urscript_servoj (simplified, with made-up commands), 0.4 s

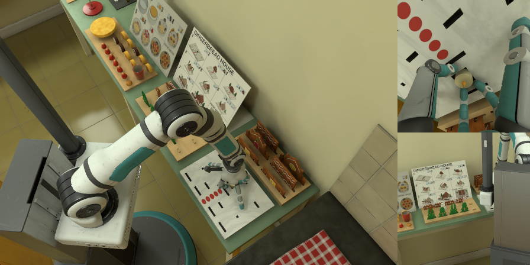R joints -30 54 107 -2 18 -5, 477 243 33, 2 0 -100, 79 61 2, 47, tips 0 -33 146, 112 -36 130, 19 26 146, -17 24 146, -110 -36 131. Torso joints 865. Base. Camera 463 -302 1370, -9 50 -86, 99 9 -6
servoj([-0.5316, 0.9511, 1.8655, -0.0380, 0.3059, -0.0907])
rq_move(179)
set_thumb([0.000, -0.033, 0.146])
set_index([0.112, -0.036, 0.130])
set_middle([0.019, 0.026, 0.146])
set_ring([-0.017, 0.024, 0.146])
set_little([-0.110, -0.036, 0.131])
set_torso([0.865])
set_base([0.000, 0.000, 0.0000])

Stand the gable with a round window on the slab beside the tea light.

servoj([-0.5305, 0.9136, 1.8813, -0.0369, 0.3251, -0.0931])
rq_move(180)
set_thumb([0.000, -0.033, 0.145])
set_ring([-0.019, 0.026, 0.146])
set_little([-0.112, -0.036, 0.130])
